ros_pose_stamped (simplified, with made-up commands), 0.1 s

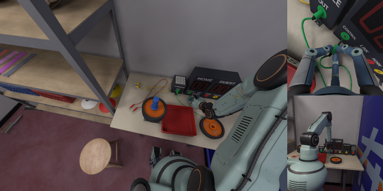R 486 -76 824, 70 20 -69, 29 -96 2, 13, tips 0 -15 146, 11 6 145, -13 9 146. Base. Camera 39 224 1506, 51 10 -86, 20 -98 0
pose: {position: {x: 0.4857, y: -0.0762, z: 0.8236}, orientation: {x: -0.908, y: -0.139, z: -0.391, w: 0.051}}
gripper: {position: 0.0129}
thumb: {thumb_x: 0.0000, thumb_y: -0.0152, thumb_z: 0.1461}
index: {index_x: 0.0107, index_y: 0.0061, index_z: 0.1448}
middle: {middle_x: -0.0132, middle_y: 0.0087, middle_z: 0.1464}
base: {forward: 0.0000, left: 0.0000, turn_left: 0.000}

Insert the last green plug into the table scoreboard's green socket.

pose: {position: {x: 0.4887, y: -0.0757, z: 0.8216}, orientation: {x: -0.910, y: -0.135, z: -0.389, w: 0.048}}
gripper: {position: 0.0090}
thumb: {thumb_x: 0.0000, thumb_y: -0.0127, thumb_z: 0.1455}
index: {index_x: 0.0103, index_y: 0.0065, index_z: 0.1452}
middle: {middle_x: -0.0115, middle_y: 0.0055, middle_z: 0.1452}
base: {forward: -0.0001, left: 0.0000, turn_left: 0.000}
